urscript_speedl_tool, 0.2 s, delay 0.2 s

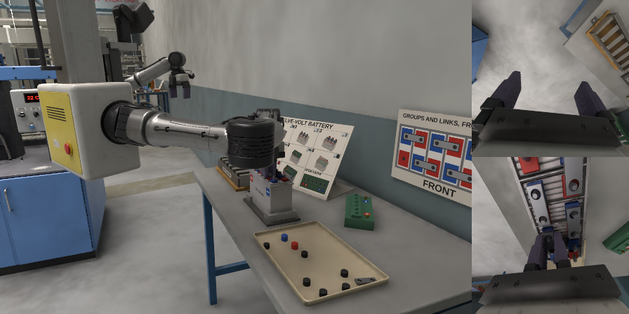R 98 323 955, 0 100 0, 95 0 31, 16. L -281 110 1538, 0 100 0, 74 0 -68, 94. Base. Camera 477, -1 27 96, 100 3 0

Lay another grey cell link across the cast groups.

speedl(in_tool([0.000, 0.000, 0.000, 0.00, 0.00, 0.00]), a=5) # right
rq_move(172) # right
speedl(in_tool([0.000, 0.000, 0.000, 0.00, 0.00, 0.00]), a=5) # left
rq_move(0) # left
set_base([0.000, 0.000, 0.00])
